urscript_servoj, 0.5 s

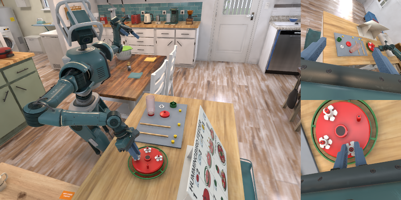R joints 92 98 -104 110 -108 58 33, 403 -513 66, 40 -10 -91, -25 -97 0, 17. L joints 26 77 44 137 -64 79 43, 293 244 439, 71 -59 -38, -49 -80 34, 110. Torso joints 406. Base. Camera 542 -1076 718, -9 84 -53, 100 8 -4
servoj([1.6093, 1.7034, -1.8184, 1.9255, -1.8802, 1.0052, 0.5748]) # right
rq_move(216) # right
servoj([0.4485, 1.3414, 0.7624, 2.3935, -1.1144, 1.3855, 0.7485]) # left
rq_move(0) # left
set_torso([0.406])
set_base([0.000, 0.000, 0.0000])

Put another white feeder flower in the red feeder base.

servoj([1.5886, 1.6959, -1.8361, 1.9188, -1.8966, 0.9690, 0.5880]) # right
rq_move(255) # right
set_base([0.000, 0.000, 0.0002])
